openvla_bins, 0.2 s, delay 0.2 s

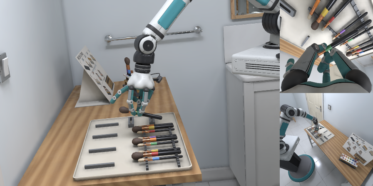R -7 67 1482, -11 97 20, -18 18 -97, 17, tips 0 -10 149, -20 7 93, 10 17 149, -11 16 150, -110 -36 130. Base. Camera 571, -10 -96 -26

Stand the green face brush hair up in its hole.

123 111 164 128 133 145 3 128 128 128 128 128 128 128 128 128 128 128 128 128 128 128 128 128 128
